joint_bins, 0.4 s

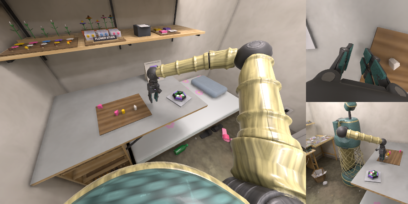R joints 112 35 57 104 -77 -67 -131, 742 -129 85, 1 0 -100, -20 98 -1, 32. Torso joints 580. Base. Head -10 44. Camera 131 -15 652, 71 -13 -70, -18 -98 0

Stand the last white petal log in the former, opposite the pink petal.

123 98 137 122 134 129 138 74 128 128 128 128 128 128
